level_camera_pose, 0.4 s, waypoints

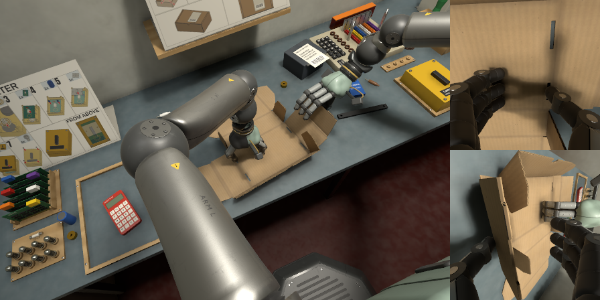R 197 666 518, -67 66 -36, -57 -75 -32, 75, tips 0 -50 145, 23 43 147, 0 43 147, -23 43 147. L -11 743 425, 0 100 0, -92 0 -38, 55, tips 0 37 145, 23 -35 146, 0 -35 146, -23 -35 146. Base. Camera 763, -9 85 51, 99 11 0
R549667379433566464443425468075t500500500i500500500m500500500r500500500 L497686356500600500408500462055t500500500i500500500m500500500r500500500 B500500500

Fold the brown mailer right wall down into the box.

R540666375433565464443424469068t500508499 L497689355499600499407499462054i500498500m500500501r500497501
